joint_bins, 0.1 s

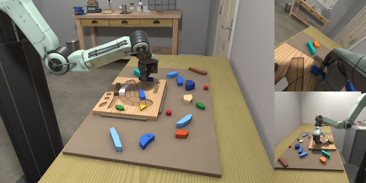R joints -46 19 89 37 -94 -65, 353 472 62, -2 4 -100, -47 88 4, 7, tips 22 37 128, 25 72 130, 8 54 75, -13 51 67. Torso joints 730. Base. Camera 1062 -184 509, -68 57 -47, 66 75 -4

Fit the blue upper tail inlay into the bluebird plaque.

126 121 138 122 133 143 0 128 128 128 128 128 128 128 128 128 128 128 128 128 128 128 128
